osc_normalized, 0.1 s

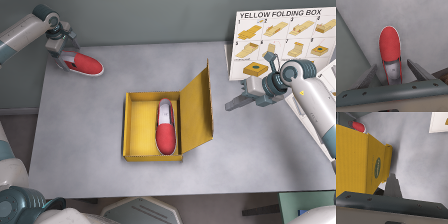R 608 -168 228, -21 49 -84, 33 -78 -54, 0. L 652 543 60, 0 0 -100, -99 -13 0, 110. Base. Camera 200 -139 1080, 34 17 -93, 39 -92 -3

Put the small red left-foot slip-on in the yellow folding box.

[0.000, 0.000, 0.000, 0.000, 0.000, 0.000, 0.99, -0.002, 0.000, -0.002, 0.000, 0.000, 0.000, -0.10, 0.000, 0.000, 0.000]
